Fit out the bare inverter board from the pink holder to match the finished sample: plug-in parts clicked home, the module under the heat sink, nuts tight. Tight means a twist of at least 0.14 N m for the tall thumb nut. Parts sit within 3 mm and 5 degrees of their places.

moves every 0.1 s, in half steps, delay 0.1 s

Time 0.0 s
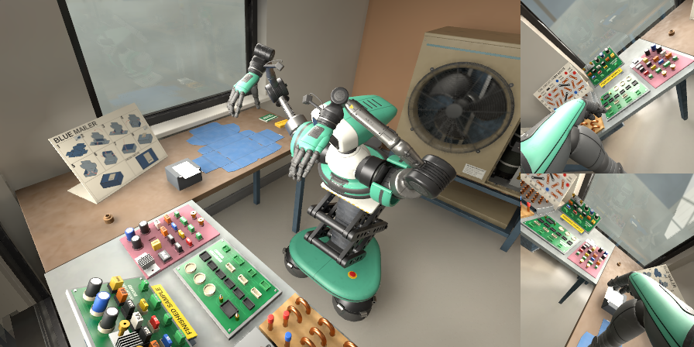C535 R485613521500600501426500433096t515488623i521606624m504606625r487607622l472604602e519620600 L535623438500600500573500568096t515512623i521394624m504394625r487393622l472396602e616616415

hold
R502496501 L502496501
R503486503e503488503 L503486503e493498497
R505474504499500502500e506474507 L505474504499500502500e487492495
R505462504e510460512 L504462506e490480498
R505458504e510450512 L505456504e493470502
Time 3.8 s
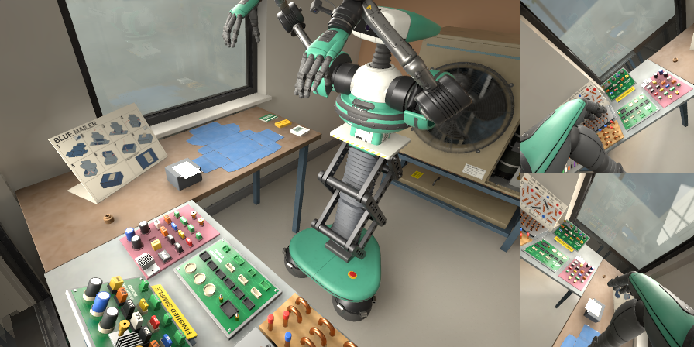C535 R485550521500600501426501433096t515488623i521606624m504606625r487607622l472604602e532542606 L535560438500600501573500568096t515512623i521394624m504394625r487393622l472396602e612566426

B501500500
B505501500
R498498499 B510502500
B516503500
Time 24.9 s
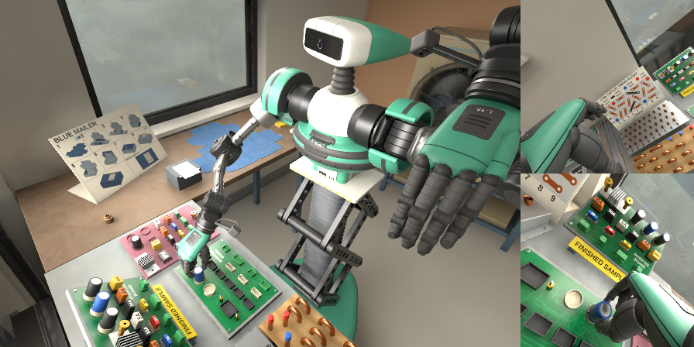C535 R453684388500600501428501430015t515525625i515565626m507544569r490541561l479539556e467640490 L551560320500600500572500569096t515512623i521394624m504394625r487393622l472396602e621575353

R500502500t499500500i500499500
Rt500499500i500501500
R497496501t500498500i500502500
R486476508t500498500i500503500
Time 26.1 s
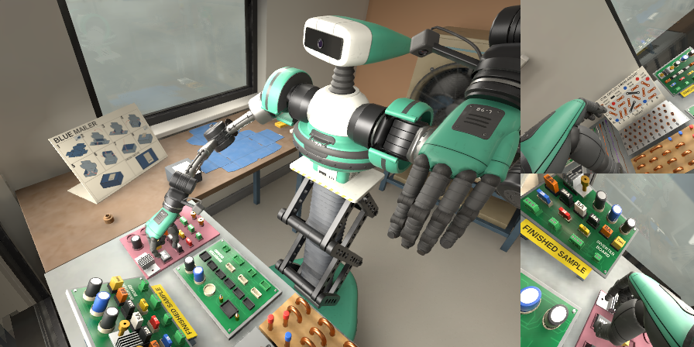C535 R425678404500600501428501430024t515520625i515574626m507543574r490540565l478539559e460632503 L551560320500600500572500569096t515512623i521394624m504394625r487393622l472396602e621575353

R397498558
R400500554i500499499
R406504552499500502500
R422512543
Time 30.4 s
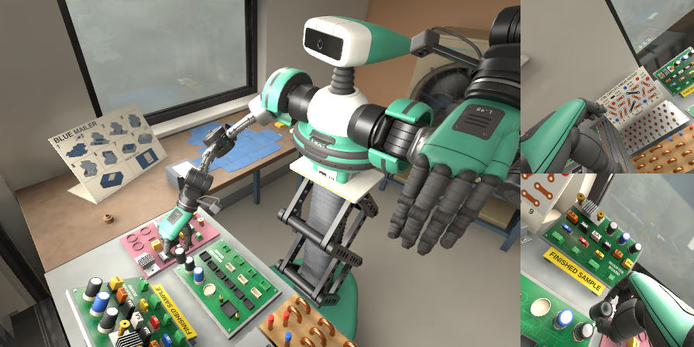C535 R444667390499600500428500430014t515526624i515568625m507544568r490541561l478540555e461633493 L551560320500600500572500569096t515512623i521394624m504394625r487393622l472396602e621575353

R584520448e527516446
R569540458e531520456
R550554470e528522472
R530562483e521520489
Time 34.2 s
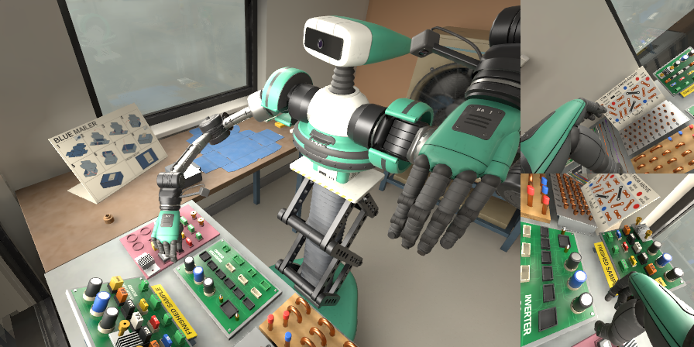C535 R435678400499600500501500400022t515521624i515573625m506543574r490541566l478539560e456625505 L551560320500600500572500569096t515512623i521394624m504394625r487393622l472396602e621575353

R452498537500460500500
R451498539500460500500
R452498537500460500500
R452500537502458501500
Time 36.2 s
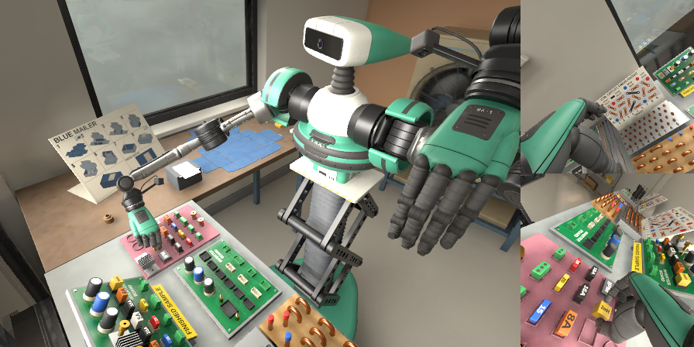C535 R412690420500600502564502423014t515527624i515568625m506543573r490540566l479539559e455621486 L551560320500600500572500569096t515512623i521394624m504394625r487393622l472396602e621575353

Rt500497501i500501501m500500501r500500501l500500501
hold
Rt500503501i500497501
Rt500506500i500495500
Rt500507500i500494500
Rt500506500i500494500
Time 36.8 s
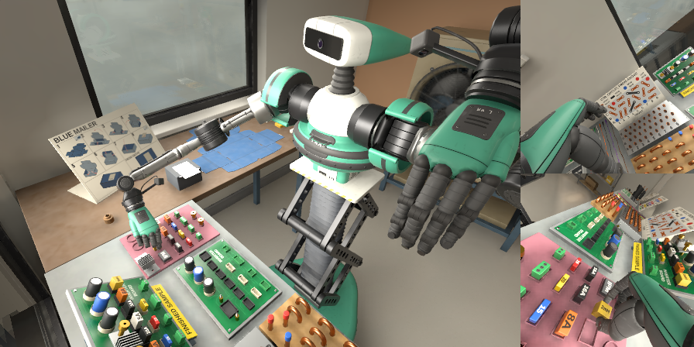C535 R412690420499600502564502423011t515529625i516566626m506543574r490540566l478539560e455621486 L551560320500600500572500569096t515512623i521394624m504394625r487393622l472396602e621575353

Rt500502499i500497499
Rt500505498i500495498m500500498r500500498l501500498
R502484501500502500500m500500497r500500497
R507458498500508500500t501508499i501494499m500500497r500500497l501500497
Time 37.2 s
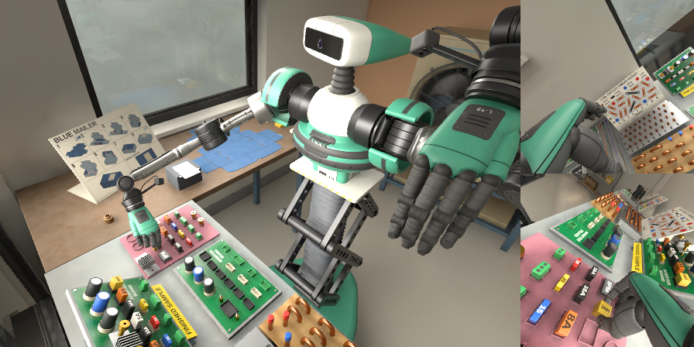C535 R412690420499600502564502423008t515530625i515564626m506543574r490540566l479539560e455621486 L551560320500600500572500569096t515512623i521394624m504394625r487393622l472396602e621575353

R516446497500518500500t501507499m500500497r500500497e489496564
R529460496500526500500
R538478495500534500500i501493498m500500498r500501498l500501498
R541490492498538499500
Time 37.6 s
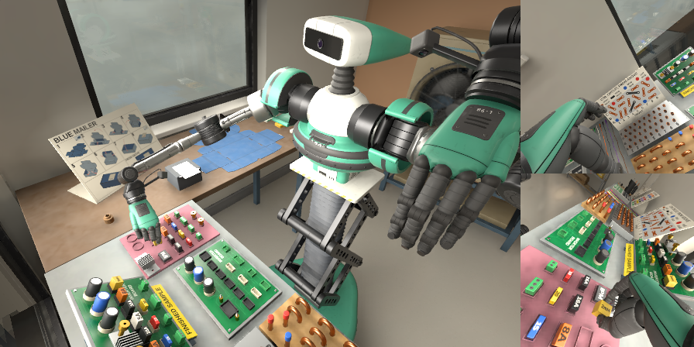C535 R415682419499600502555503417007t515531625i516564626m506544570r490540562l479539557e454621497 L551560320500600501572500569096t515512623i521394624m504394625r487393622l472396602e621575353

R540496491498540499500
R541500492499540497500
R542500490501540498500
R542500490500540500500
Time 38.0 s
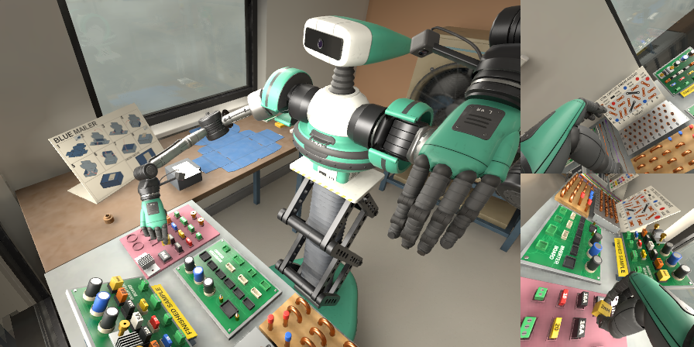C535 R423681417499600502531502405007t515531625i516564626m506544569r490541561l479540555e455623509 L551560320500600501572500569096t515512623i521394624m504394625r487393622l472396602e621575353

R540498491500540500500
R540498491498540499500
R541500492498540499500
R541500492498540499500
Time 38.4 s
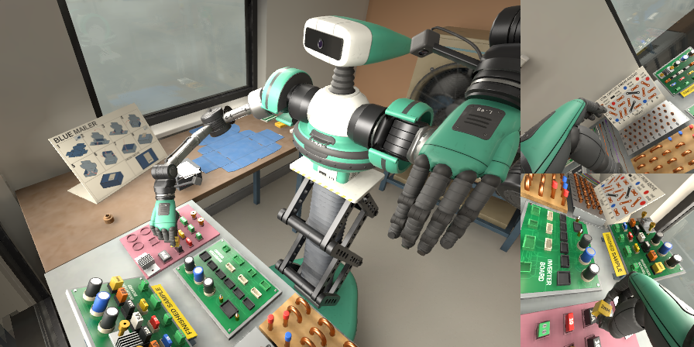C535 R431680415499600502504502400007t515531625i516564626m506544569r490541561l479540555e456623516 L551560320500600501572500569096t515512623i521394624m504394625r487393622l472396602e621575353

R540500491500540500500
R540498489500540500500
R540500489501540498500e504510500
R540498489500540500500
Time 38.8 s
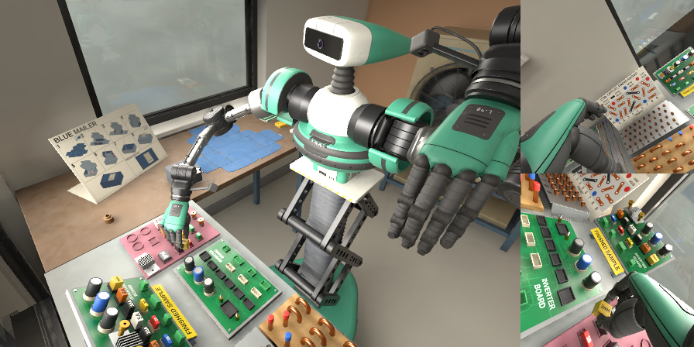C535 R439681413499600501476501403007t515531625i516564626m506544569r490541561l479540555e458624519 L551560320500600500572500569096t515512623i521394624m504394625r487393622l472396602e621575353

R538500491500540500500
R540500491500540500500
R538500491500540500500
R537502493500538500500
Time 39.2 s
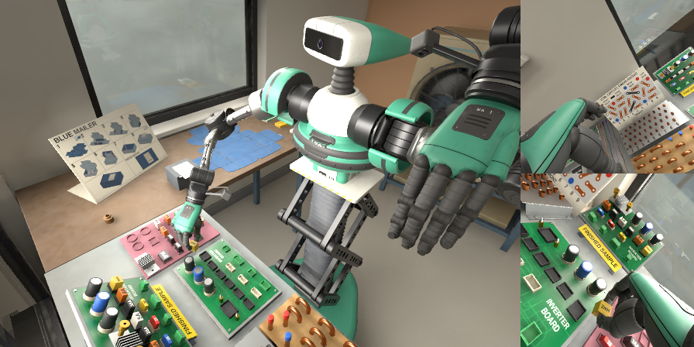C535 R447680411500600500451500413007t515531625i516564626m506544569r490541561l479540555e459628517 L551560320500600500572500569096t515512623i521394624m504394625r487393622l472396602e621575353

R533508493499534502500
R527518495500528500500
R517518496500518500500
R507510498
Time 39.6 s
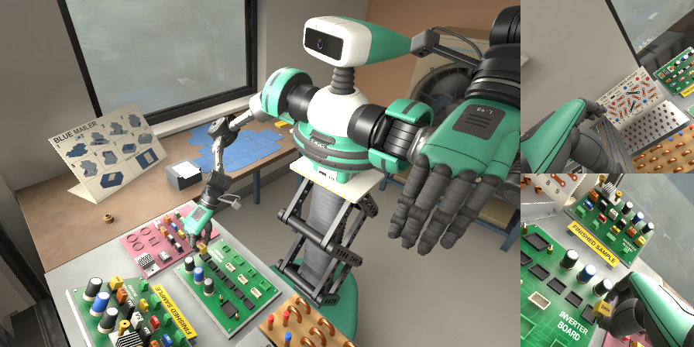C535 R453682409499600500431499427007t515531625i516564626m506544569r490541561l479540555e462634513 L551560320500600500572500569096t515512623i521394624m504394625r487393622l472396602e621575353

hold
hold
R502502501
R501506503500498500500
R501510503
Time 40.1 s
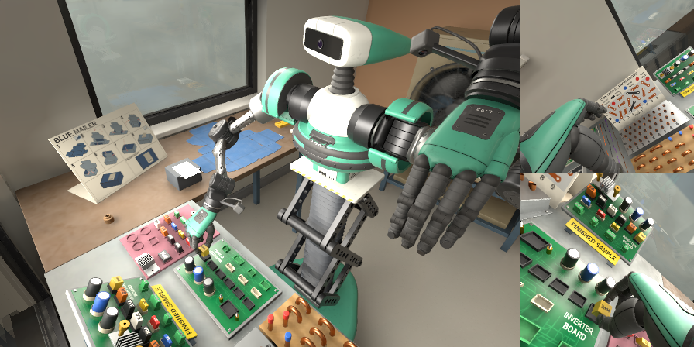C535 R454684409499600500429499429007t515531625i516564626m506544569r490541561l479540555e463635512 L551560320500600500572500569096t515512623i521394624m504394625r487393622l472396602e621575353

R499514502
R500514500
R502512501
hold
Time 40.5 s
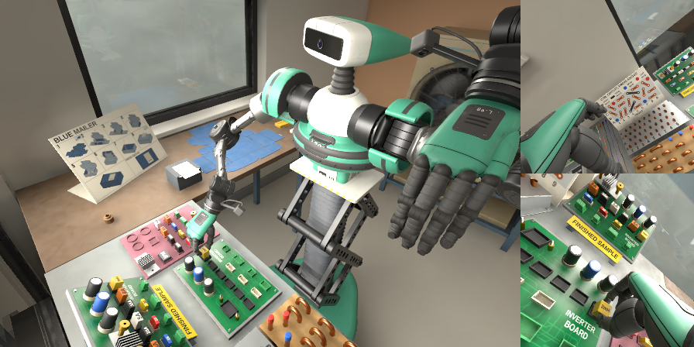C535 R454686409499600500430499429007t515531625i516564626m506544569r490541561l479540555e464636513 L551560320500600500572500569096t515512623i521394624m504394625r487393622l472396602e621575353

hold
hold
R500494500
R500486500
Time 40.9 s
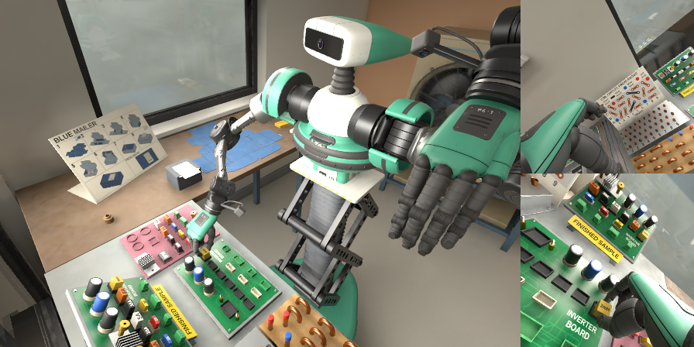C535 R455687409499600500430499429007t515531625i516564626m506544569r490541561l479540555e464636513 L551560320500600500572500569096t515512623i521394624m504394625r487393622l472396602e621575353

R499484502494500493500
R497488503487500489500
R496494505483498483500
R496496505485498484500
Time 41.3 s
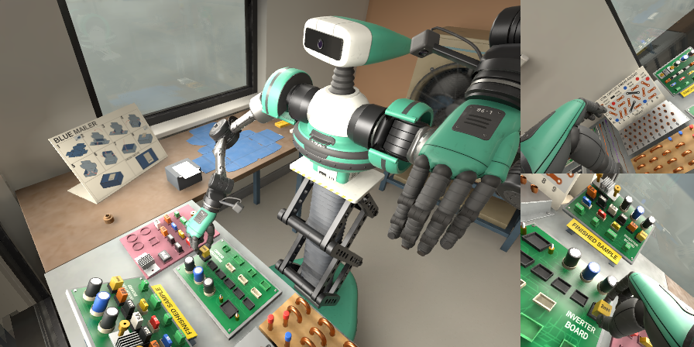C535 R455684409503600496430499429007t515531625i516564626m506544569r490541561l479540555e464635515 L551560319500600501572500569096t515512623i521394624m504394625r487393622l472396602e621575353

R497496503489500489500
hold
R500498500
hold
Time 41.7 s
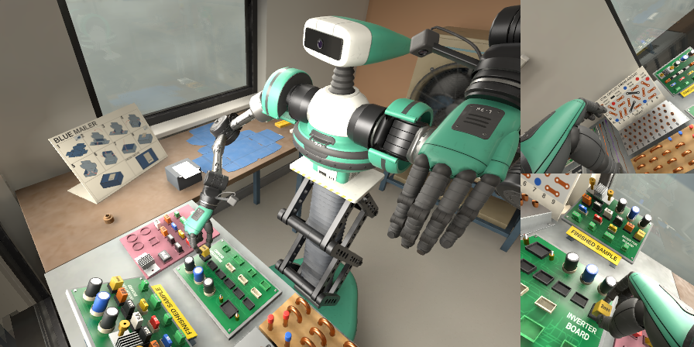C535 R455684410511599489430499429007t515531625i516564626m506544569r490541561l479540555e464633519 L551560320500600500572500569096t515512623i521394624m504394625r487393622l472396602e621575353

hold
R501500496509502505500
R502502494517502513500
R502508494515502510500
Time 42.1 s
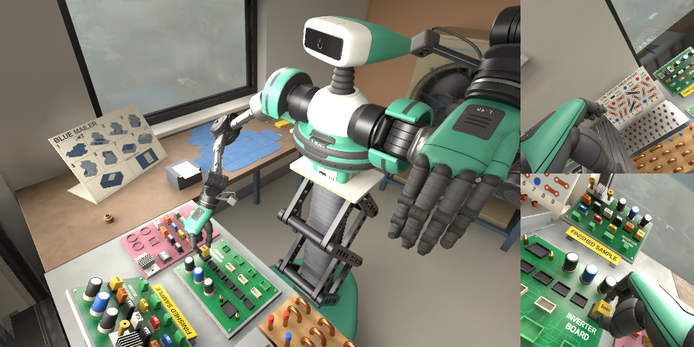C535 R454684410509599490430500429007t515531625i516564626m506544569r490541561l479540555e464634518 L551560320500600500572500569096t515512623i521394624m504394625r487393622l472396602e621575353

R503514499
R500514500
R499510502
R499506502
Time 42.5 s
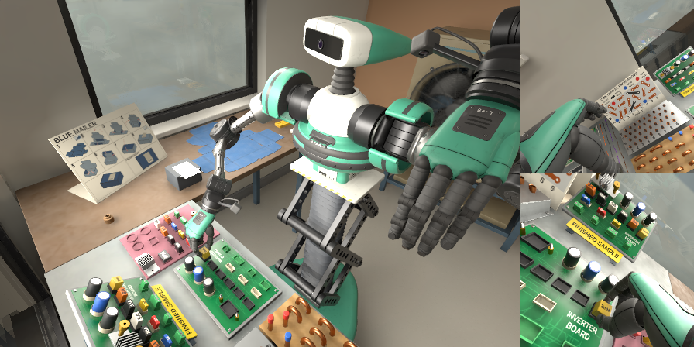C535 R455686409505600497429501430007t515531625i516564626m506544569r490541561l479540555e464636514 L551560319500600501572500569096t515512623i521394624m504394625r487393622l472396602e621575353

R500502500499500502500
hold
hold
hold
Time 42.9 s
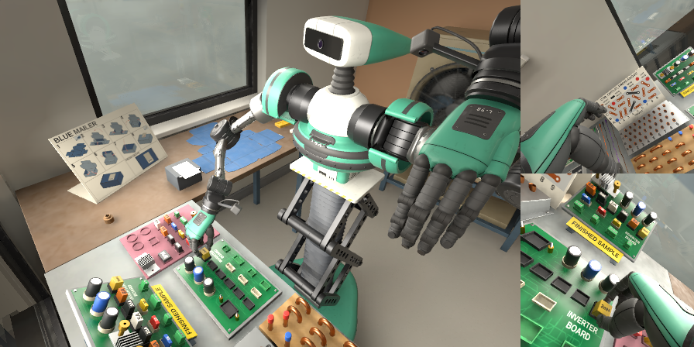C535 R454687409504600497429501430007t515531625i516564626m506544569r490541561l479540555e464636514 L551560320500600500572500569096t515512623i521394624m504394625r487393622l472396602e621575353

R499502502t500503499i500497499
Rt499500500i500499500
R500502500t500499500i500501500
R499498502t500498500i500502500
R497478507t500498500i500502500e491484507
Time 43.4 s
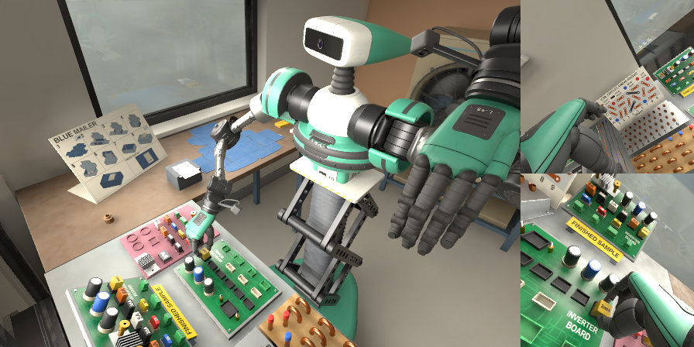C535 R454687409504600497429501430009t515530625i516565626m506544569r490541561l479540555e464636514 L551560320500600500572500569096t515512623i521394624m504394625r487393622l472396602e621575353

R493458519t500497500i500503500
R484458543501500503500t500495500i500504500m500500502r500500502l500500502
R473476567504500506500i499502500
R466492579504500506500t500498500m500500502r500499503
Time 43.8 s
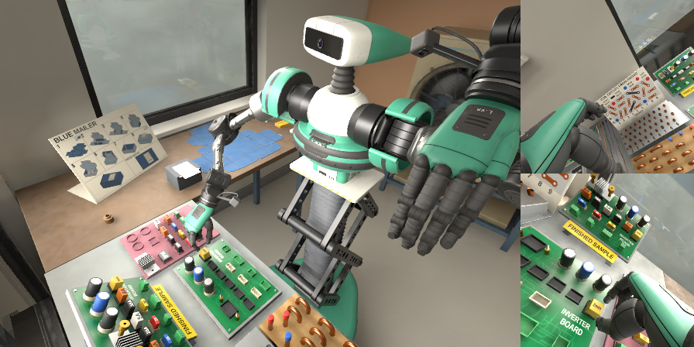C535 R453681413504600497429500430014t515526625i516568626m506544569r490541562l479540556e462632518 L551560319500600501572500569096t515512623i521394624m504394625r487393622l472396602e621575353

R467504577504500506500t500500499m500500502r500500502l500500502
R473520560m500500502r500500502
R483530540503502503500m500500502r500500502
R490522520m500500502l500499501
